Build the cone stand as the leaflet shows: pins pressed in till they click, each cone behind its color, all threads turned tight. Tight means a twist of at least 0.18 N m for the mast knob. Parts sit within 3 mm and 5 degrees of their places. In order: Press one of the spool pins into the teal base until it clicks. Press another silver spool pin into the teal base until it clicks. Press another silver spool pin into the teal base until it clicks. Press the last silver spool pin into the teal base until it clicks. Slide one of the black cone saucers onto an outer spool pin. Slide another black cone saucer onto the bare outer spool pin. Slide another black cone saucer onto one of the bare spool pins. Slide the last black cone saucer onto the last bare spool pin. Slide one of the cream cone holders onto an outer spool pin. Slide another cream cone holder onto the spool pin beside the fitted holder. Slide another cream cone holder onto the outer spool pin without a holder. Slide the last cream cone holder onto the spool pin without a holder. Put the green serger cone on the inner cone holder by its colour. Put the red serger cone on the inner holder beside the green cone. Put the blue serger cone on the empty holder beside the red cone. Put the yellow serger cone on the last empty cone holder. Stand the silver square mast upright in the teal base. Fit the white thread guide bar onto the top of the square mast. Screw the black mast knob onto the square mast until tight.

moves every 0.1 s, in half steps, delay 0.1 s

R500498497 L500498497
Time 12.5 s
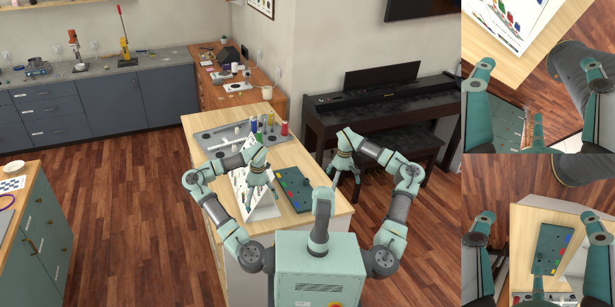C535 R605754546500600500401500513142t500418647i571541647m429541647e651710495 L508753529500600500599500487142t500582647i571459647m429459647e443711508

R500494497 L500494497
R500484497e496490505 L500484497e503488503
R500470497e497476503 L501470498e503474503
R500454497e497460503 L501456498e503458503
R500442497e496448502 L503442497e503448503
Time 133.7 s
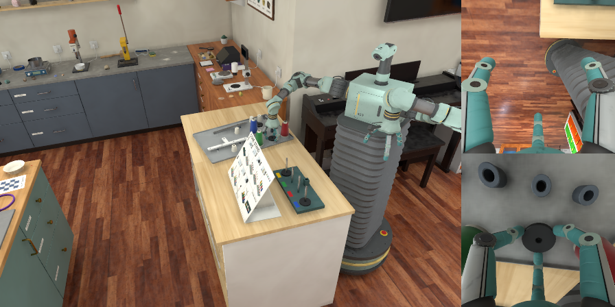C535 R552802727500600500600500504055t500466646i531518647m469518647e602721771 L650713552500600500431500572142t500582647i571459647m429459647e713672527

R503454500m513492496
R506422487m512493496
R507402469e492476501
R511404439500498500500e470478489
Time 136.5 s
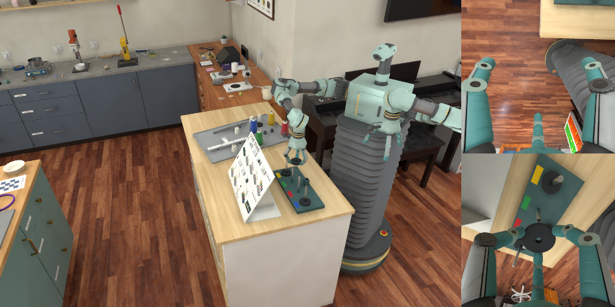C535 R566760599499600501599500516052t500467646i530517646m470517646e555687667 L650713552500600500431500572142t500582647i571459647m429459647e713671528

R509522432
R506542461500498500500
R502550481
R501538496
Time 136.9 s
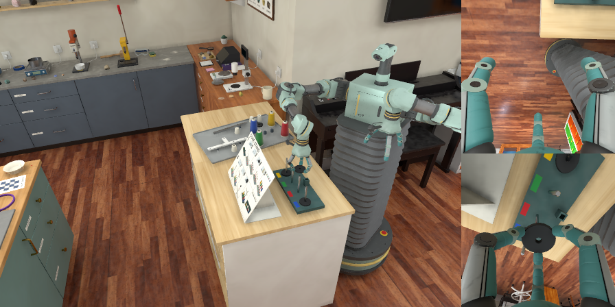C535 R568763586500600500598500517052t500467646i530517646m470517646e559688655 L650713552500600500431500572142t500582647i571459647m429459647e713671528

Rm511492497
R500506503497500500500
hold
hold
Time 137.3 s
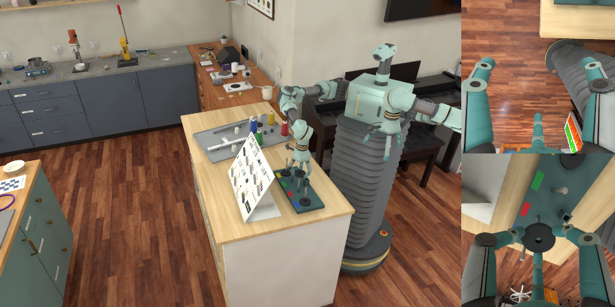C535 R567768585500600500598500518052t500467646i530517646m470517646e560691653 L650713552500600500431500572142t500582647i571459647m429459647e713671527

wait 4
R499498504
hold
hold
hold
R502504504
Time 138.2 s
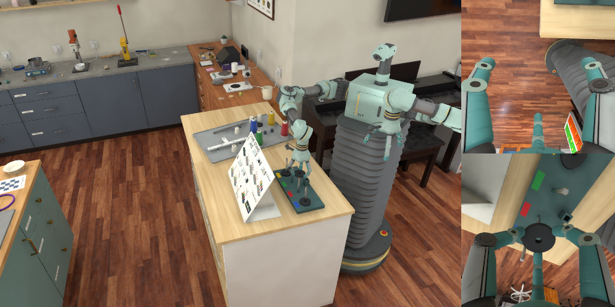C535 R567768585500600500598500518052t500467646i530517646m470517646e559692654 L650713552500600500431500572142t500582647i571459647m429459647e713671527

R503512503
R503516503
R503520503
R500530503
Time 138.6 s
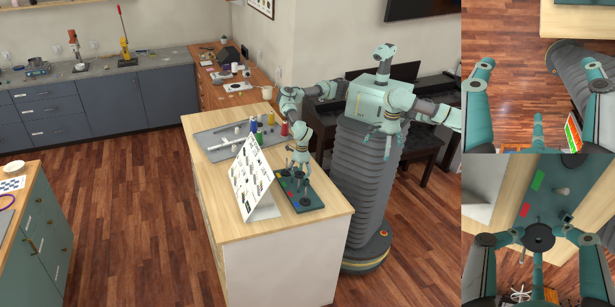C535 R567770585500600500598500518052t500467646i530517646m470517646e559693653 L650713552500600500431500572142t500582647i571459647m429459647e713671527

R500544503
R500560503
R500572503
R500578503
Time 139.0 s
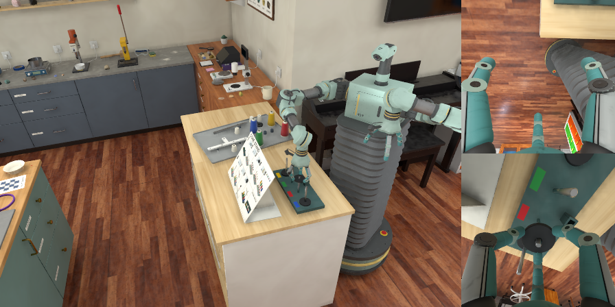C535 R567778585500600500598500518052t500467646i530517646m470517646e559697653 L650713552500600500431500572142t500582647i571459647m429459647e713671527

R500582503
R502576504
R502568504i489492496m512493496
R500552503
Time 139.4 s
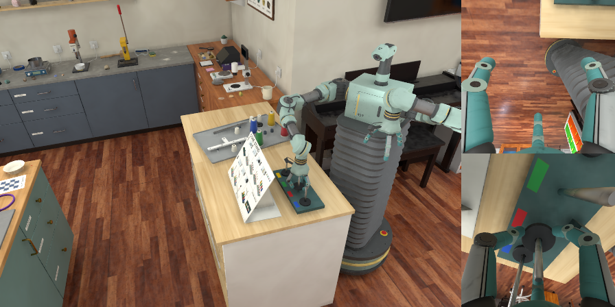C535 R567791585500600500598500518052t500467646i530517646m470517646e560706651 L650713552500600500431500572142t500582647i571459647m429459647e713671527

R500538503t500507498i491494497m509495497
R500522503t500502499i497498499m503498499
Rt500499500i500501500m499500500
Rt500498500i502501500m498501500
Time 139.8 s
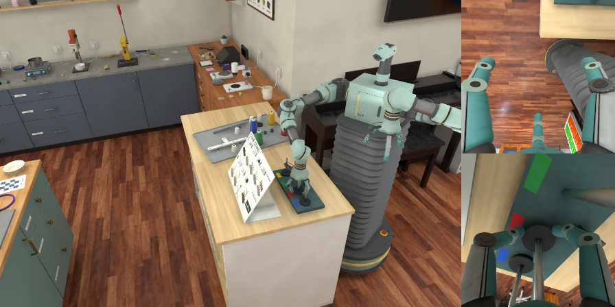C535 R567797585500600500598500518053t500466646i531517646m469517646e560711650 L650713552500600500431500572142t500582647i571459647m429459647e713671527

Rt500497500i503502500m497501500
Rt500496500i504502500m497502500
Rt500492500i506504500m494504500
Rt500493500
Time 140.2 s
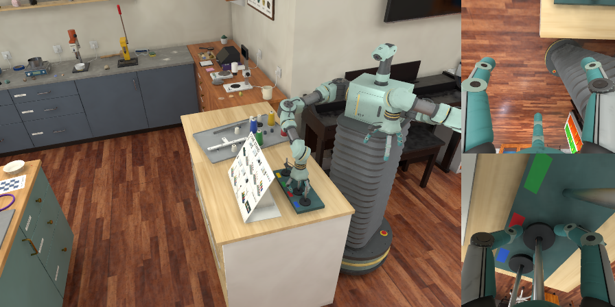C535 R567797585499600500598501518061t500462646i534519646m466519646e560711650 L650713552500600500431500572142t500582647i571459647m429459647e713671527

hold
hold
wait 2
R502478504
R501452506
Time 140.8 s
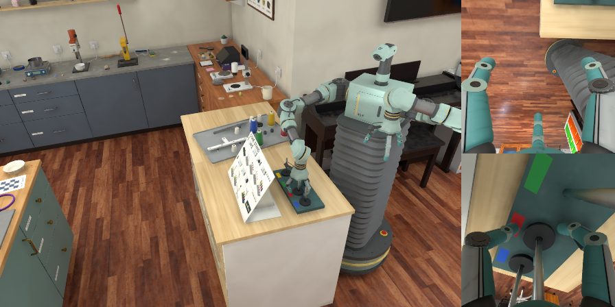C535 R567797585499600500598501518072t500456646i538522646m462522646e560711650 L650713552500600500431500572142t500582647i571459647m429459647e713671527

R500416513
R497390526
R495384550500502500500
R491390573
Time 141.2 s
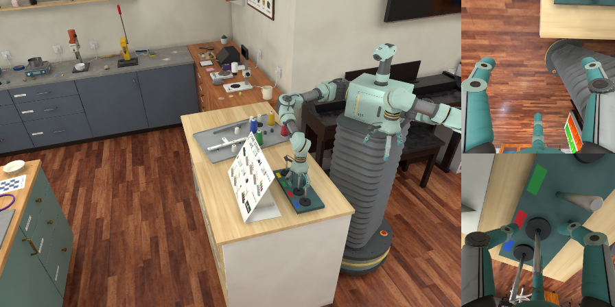C535 R567784587499600499598501518072t500456646i538522646m462522646e559704653 L650713552500600500431500572142t500582647i571459647m429459647e713671528

R484414601501504498500
R480438621501504498500
R476464636501504498500
R477480641502504501500
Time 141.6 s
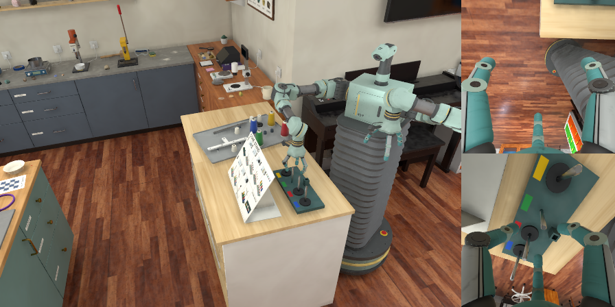C535 R564771602500600499599501516072t500456646i538522646m462522646e554694668 L650713552500600500431500572142t500582647i571459647m429459647e713671528

R477490644502504501500
R479494646500504500500
R477494647501504498500e503496637
R477496647501504498500
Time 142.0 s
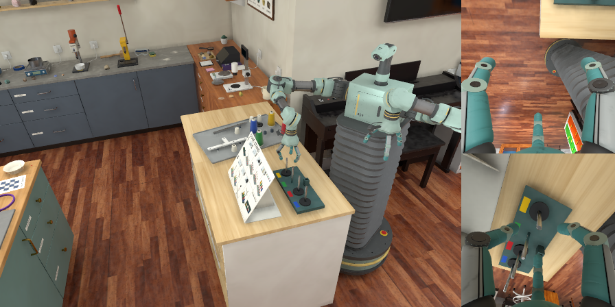C535 R560770625499600499599501513072t500456646i538522646m462522646e551692690 L650713552500600500431500572142t500582647i571459647m429459647e713671527

R477496644501506498500
R477496644
R477496644500504500500
R479496646502504501500
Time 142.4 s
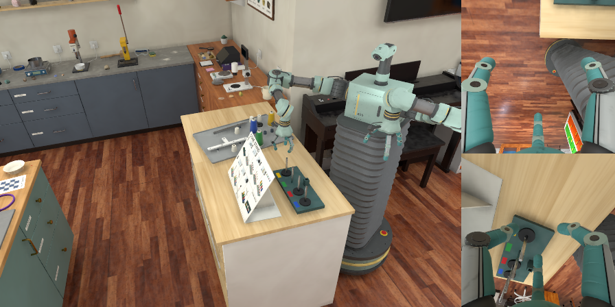C535 R556769649500600500599500511072t500456646i538522646m462522646e554693714 L650713552500600500431500572142t500582647i571459647m429459647e713671527

R480496644502504501500
R480496644503506500500
R478496643
R478496643501506498500
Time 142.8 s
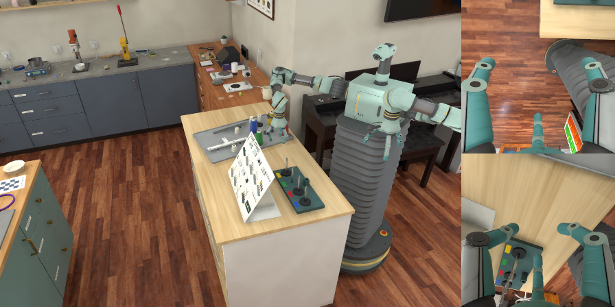C535 R552769672500600500600501508072t500456646i538522646m462522646e563698738 L650713552500600500431500572142t500582647i571459647m429459647e713671527

R479496646
R479496646502504501500
R479496646502504501500e592558583
R480496644502504501500e588550570
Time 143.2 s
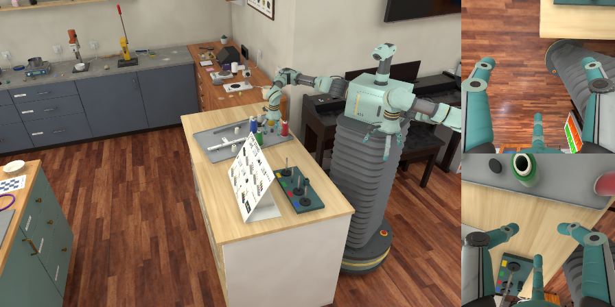C535 R548769695500600499600500506072t500456646i538522646m462522646e578707756 L650713552500600500431500572142t500582647i571459647m429459647e713672527

R478496643502506501500e581544556
R478494643e576528550
R477494644503504500500e569518542
R479494646503504500500
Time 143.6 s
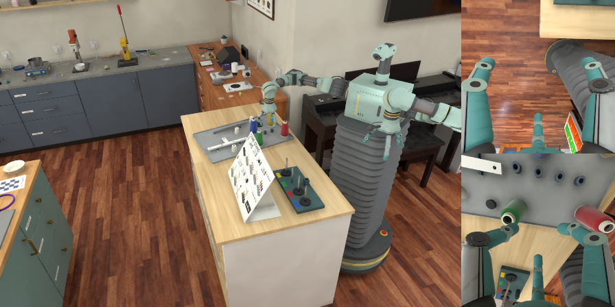C535 R544768718499600499600501503072t500456646i538522646m462522646e592715767 L650713552500600500431500572142t500582647i571459647m429459647e713672527

R479494646503506500500
R479496646
R477496644502504501500e536494519
R478498643500504500500e525494513
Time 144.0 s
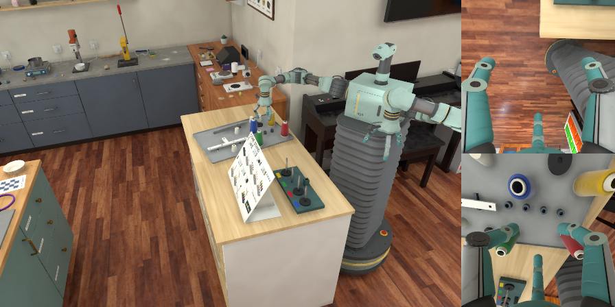C535 R540768741500600500600500501072t500456646i538522646m462522646e602715772 L650713552500600500431500572142t500582647i571459647m429459647e713671527

R480510641500504500500e516498508
R480524634502504501500e507500504
R483548618502504501500e501512498
R486570595502504501500
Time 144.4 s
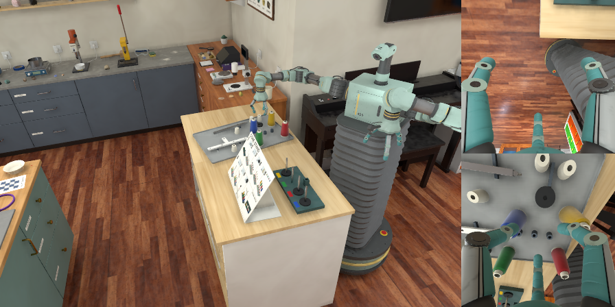C535 R536771763500600499600500498072t500456646i538522646m462522646e606715774 L650713552500600500431500572142t500582647i571459647m429459647e713672527

R491590568
R494600545
R498592524e492542488
R501574511
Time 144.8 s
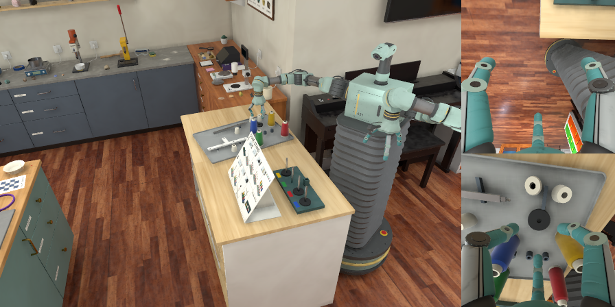C535 R534785774501600500600499497072t500456646i538522646m462522646e605719773 L650713552500600500431500572142t500582647i571459647m429459647e713672527

R503546503
hold
hold
hold
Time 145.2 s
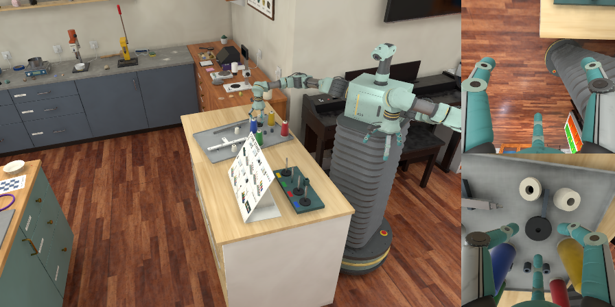C535 R534793775500600500600500497072t500456646i538522646m462522646e604723772 L650713552500600500431500572142t500582647i571459647m429459647e713672527

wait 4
R504496498
hold
hold
hold
R503508500
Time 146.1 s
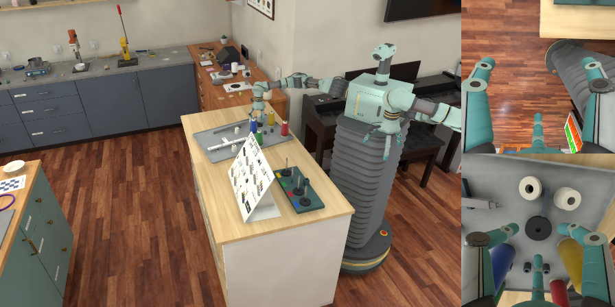C535 R534793775500600500600500497072t500456646i538522646m462522646e604724772 L650713552500600500431500572142t500582647i571459647m429459647e713672527

R503522500
R503534500
R503540500t500504500i497498500m504498500
R503540500499500502500i496497500
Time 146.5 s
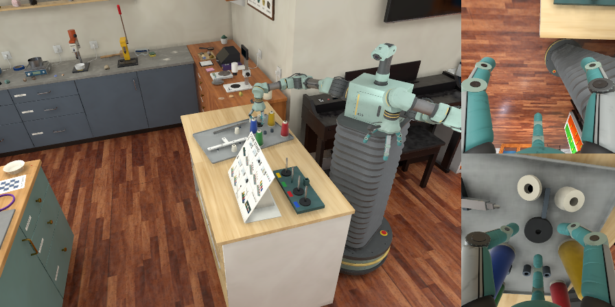C535 R534796775500600500600500497072t500456646i538522646m462522646e604725772 L650713552500600500431500572142t500582647i571459647m429459647e713672527

R504534501t500504500m504498500e499524492
R503522500t500504500i496498500m504498500
Rt500504500i496498500m504498500
Rt500504500i496498500m504498500
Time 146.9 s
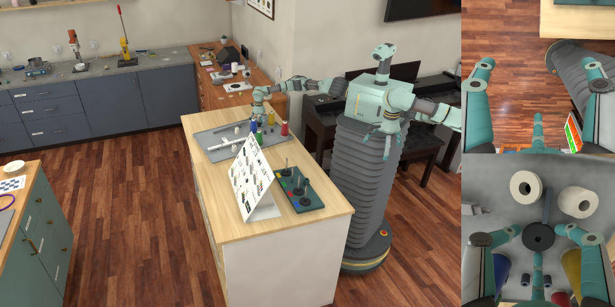C535 R534802775500600499600500497062t500461646i534519646m466520646e604728771 L650713552500600500431500572142t500582647i571459647m429459647e713672527

Rt500504500m504497500
Rt500504500i496498500m504497500
Rt500501500i498499500m502499500
R503496500t500504499i493496498m507496498
R503478500t500508498i488493497m512493497
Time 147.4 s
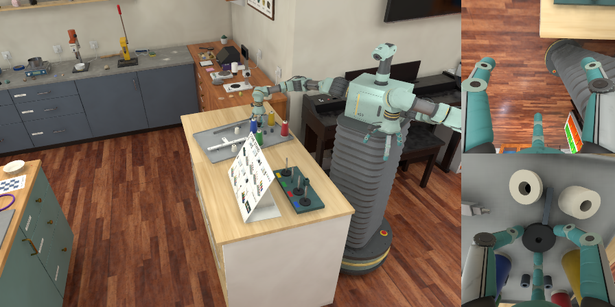C535 R534802775500600500600500497056t500465647i532519646m469518647e603728770 L650713552500600500431500572142t500582647i571459647m429459647e713672527

R503452500t500509497i487492496m513492496
R505414494i488493497m512493496
R508386484i489494497m512494496e512452517
R512372463e510450516
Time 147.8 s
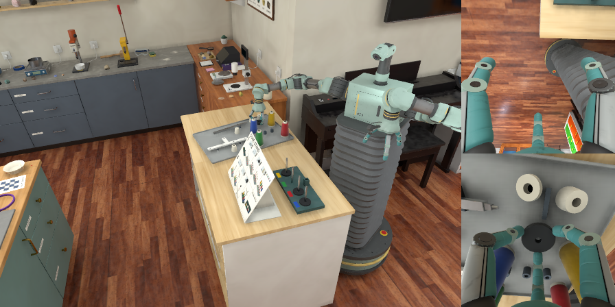C535 R534795774499600499600501497053t500466646i530518646m470517646e604725772 L649713552500600500431500572142t500582647i571459647m429459647e713672527

R513372443500498500500e510452513
R516388417500496500500e501458508
R520406397501494498500e493470502
R524430380501494498500
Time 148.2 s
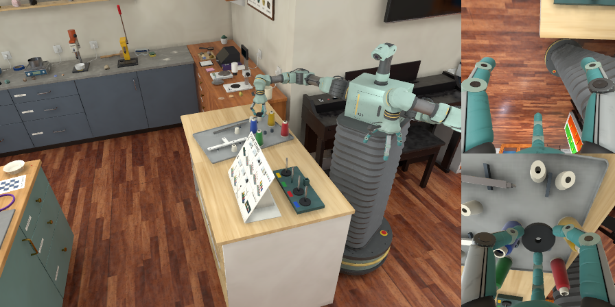C535 R536776765499600500600501498053t500466646i530518646m470517646e607718774 L650713552500600500431500572142t500582647i571459647m429459647e713672527

R527450367500494500500
R529468361498494499500
R529478358498494499500e463502482
R530482356498492499500
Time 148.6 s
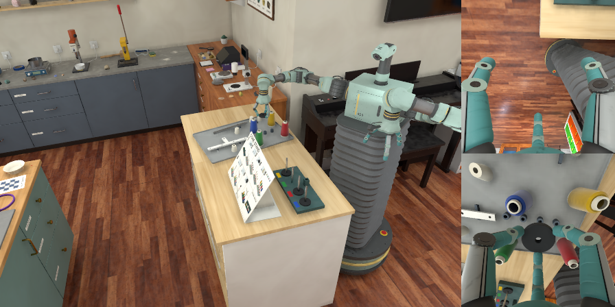C535 R540768744499600500600501502053t500466646i530518646m470517646e605715774 L650713552500600500431500572142t500582647i571459647m429459647e713672527

R527484357
R529484355500492500500
R529486355
R529484355498492499500
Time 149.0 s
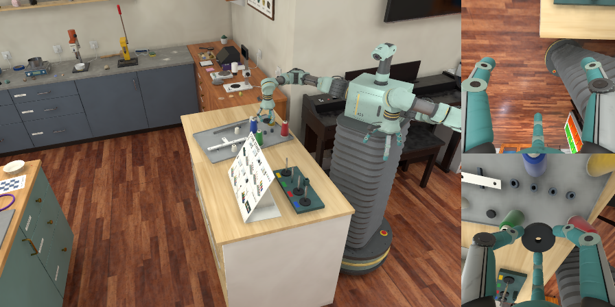C535 R543766721499600500600501506053t500466646i530518646m470517646e596715770 L650713552500600500431500572142t500582647i571459647m429459647e713672527

R529486358498492499500
R529484358
R529486358498494499500
R529484355497494500500
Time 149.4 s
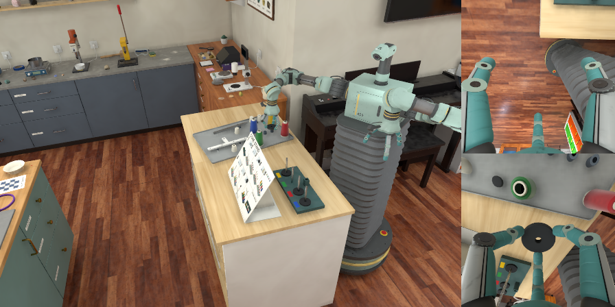C535 R548764695499600500600500510053t500466646i530518646m470517646e579707758 L650713552500600500431500572142t500582647i571459647m429459647e713671527

R530486356497492500500
R530486356499492502500e415434386
R530486356500492500500
R527484357500494500500
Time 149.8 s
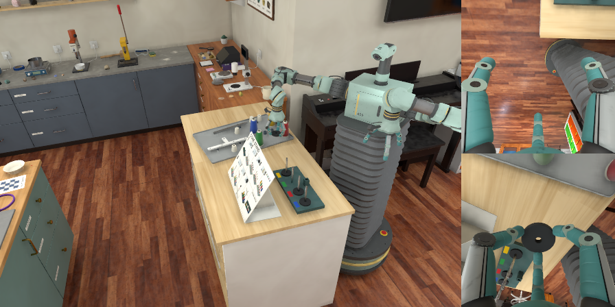C535 R551763674499600500599501514053t500466646i530518646m470517646e568701746 L650713552500600500431500572142t500582647i571459647m429459647e713671527

R527484357498494499500
R529484355498494499500
R530486356497494500500i489493497
R530486356499494502500
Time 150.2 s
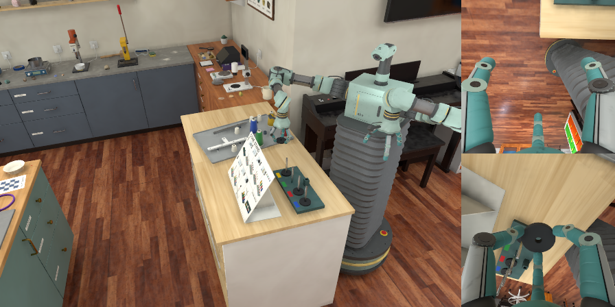C535 R555760651500600500599500517053t500466646i530518646m470517646e557691724 L650713552500600500431500572142t500582647i571459647m429459647e713671527

R530486356499492502500
R529486355500492500500
R527486357498492499500
R527488364
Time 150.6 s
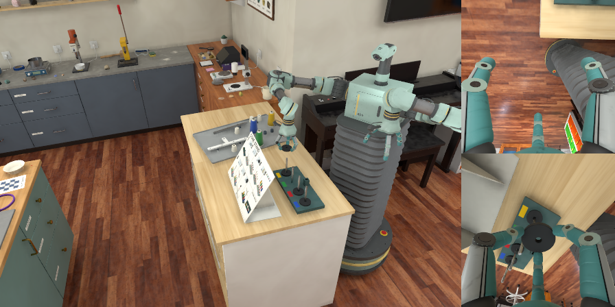C535 R559759628499600501598501521053t500466646i531517646m470517646e552688700 L650713552500600500431500572142t500582647i571459647m429459647e713671528

R525494378497494500500e509492373
R522514404
R515532432
R509548461
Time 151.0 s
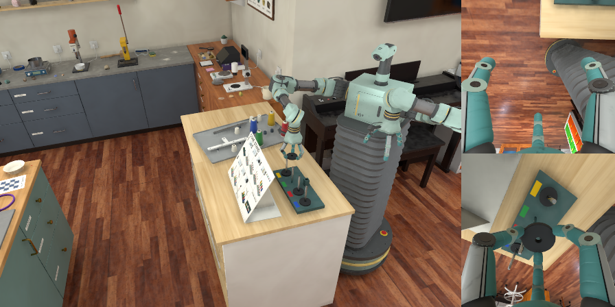C535 R562759609500600500597500524053t500466646i531517646m470517646e553686680 L650713552500600500431500572142t500582647i571459647m429459647e713671527

R504552483
R502538494
R502520501500498500500
R502506501
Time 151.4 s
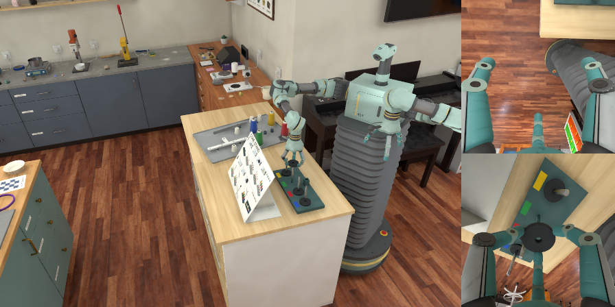C535 R563767605500600500597501524053t500466646i531517646m470517646e553691674 L650713552500600500431500572142t500582647i571459647m429459647e713671527

hold
hold
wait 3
R500498503
hold
